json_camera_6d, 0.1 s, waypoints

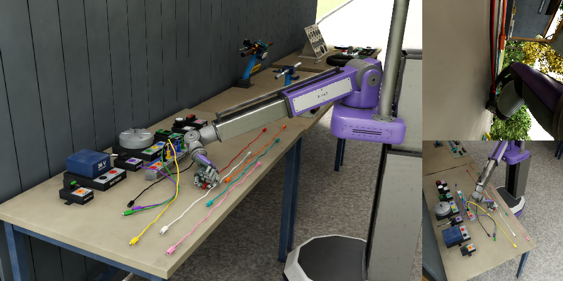R -28 183 1729, -30 82 -49, 91 9 -41, 0, tips 16 35 103, 18 61 104, 7 33 79, -9 30 72, -16 30 62. Base. Camera 805, 1 -93 -37
{"arm": {"position": [-0.028, 0.183, 1.729], "rotation": [0.285, 0.570, 0.771, 0.910, 0.093, -0.405], "gripper": 0.000, "thumb": [0.016, 0.035, 0.103], "index": [0.018, 0.061, 0.104], "middle": [0.007, 0.033, 0.079], "ring": [-0.009, 0.030, 0.072], "little": [-0.016, 0.030, 0.062]}, "base": [0.000, 0.000, 0.000]}

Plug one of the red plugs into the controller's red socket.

{"arm": {"position": [-0.029, 0.174, 1.726], "rotation": [0.290, 0.571, 0.768, 0.906, 0.096, -0.413], "gripper": 0.000, "thumb": [0.018, 0.040, 0.101], "index": [0.019, 0.053, 0.101], "middle": [0.007, 0.032, 0.075], "ring": [-0.009, 0.029, 0.068], "little": [-0.016, 0.030, 0.059]}, "base": [0.000, 0.000, 0.000]}
